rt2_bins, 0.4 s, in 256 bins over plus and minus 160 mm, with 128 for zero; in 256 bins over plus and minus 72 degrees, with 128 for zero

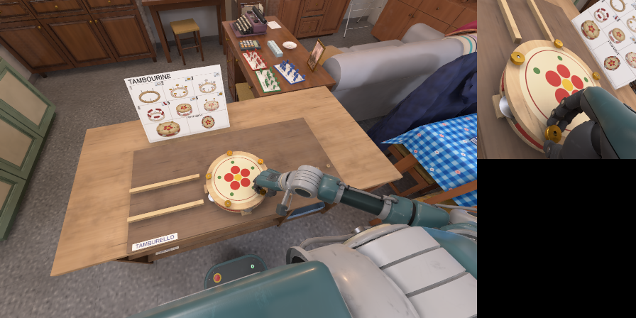R 343 -183 78, -1 0 -100, 78 63 0, 17, tips 15 32 124, 24 63 125, 6 64 125, -10 42 56, -22 42 51. Base. Camera 119 -24 722, 52 -14 -84, -27 -96 0

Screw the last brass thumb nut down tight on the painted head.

0 127 130 128 128 127 47 251 128 134 126 128 125 126 128 125 127 127 128 128 128 128 128 128 128 128
